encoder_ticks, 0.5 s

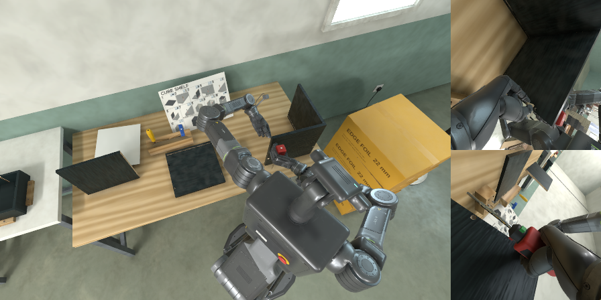R joints 74 -2 -116 89 -98 -25 81, 316 299 989, 53 85 0, -85 53 0, 0, tips 16 38 119, 21 52 122, 5 44 120, -12 47 120, -28 62 109. L joints 61 78 -83 77 147 -84 31, 338 362 996, -46 -89 0, -44 23 87, 0, tips 15 -38 124, 16 -57 125, 6 -44 67, -10 -41 60, -22 -41 55. Torso joints 358. Base. Camera -295 1 2033, 34 38 -86, 73 -69 -2
2888,2029,724,3065,930,1758,2969,0,16,38,119,21,52,122,5,44,120,-12,47,120,-28,62,109,2742,2934,1102,2928,3723,1091,2401,0,15,-38,124,16,-57,125,6,-44,67,-10,-41,60,-22,-41,55,358,0,0,2048

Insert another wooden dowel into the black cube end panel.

2890,2029,725,3067,933,1761,2969,0,17,66,106,19,32,113,5,43,119,-12,45,119,-27,61,109,2748,2951,1106,2956,3711,1096,2412,0,15,-42,123,17,-51,124,6,-44,67,-10,-41,60,-21,-41,55,358,0,0,2048
